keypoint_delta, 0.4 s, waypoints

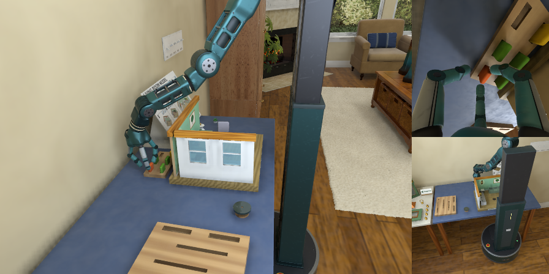R -262 586 971, 16 99 -4, 96 -17 -21, 45, tips 0 -31 152, 26 15 152, -26 15 152. Base. Camera 631, -2 44 90, 100 5 0

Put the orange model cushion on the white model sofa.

R500508500504500499496502501i500500499m500500500 B500500500
